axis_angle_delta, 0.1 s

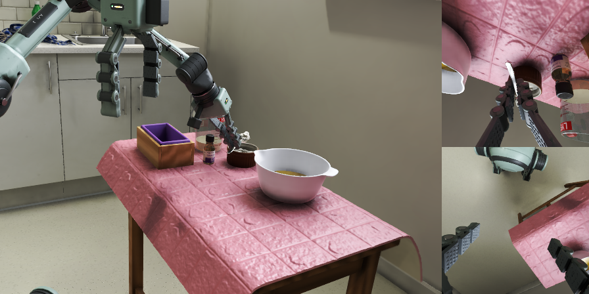R 474 85 288, 0 0 -100, 0 100 0, 116. L 525 584 83, 37 43 -82, -93 22 -30, 6. Camera 736 -458 444, -21 92 -34, 97 25 7

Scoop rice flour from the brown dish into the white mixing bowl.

right position: 0.0 0.0 0.0
left position: 0.2 -0.5 0.8; rotation: 0.00 0.00 -1.00 2.5; gripper: 0.0
